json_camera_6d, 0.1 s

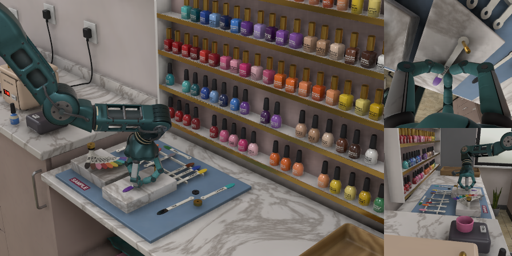R -149 165 1668, -4 92 39, 69 31 -65, 12, tips 0 -17 136, 11 6 136, -11 6 136. Base. Camera 1709, -1 -91 -43
{"arm": {"position": [-0.149, 0.165, 1.668], "rotation": [0.722, -0.241, 0.648, 0.690, 0.309, -0.654], "gripper": 0.012, "thumb": [0.000, -0.017, 0.136], "index": [0.011, 0.006, 0.136], "middle": [-0.011, 0.006, 0.136]}, "base": [0.000, 0.000, 0.000]}

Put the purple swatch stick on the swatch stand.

{"arm": {"position": [-0.149, 0.168, 1.670], "rotation": [0.722, -0.242, 0.648, 0.690, 0.309, -0.654], "gripper": 0.011, "thumb": [0.000, -0.017, 0.136], "index": [0.010, 0.005, 0.136], "middle": [-0.011, 0.006, 0.136]}, "base": [0.000, 0.000, 0.000]}
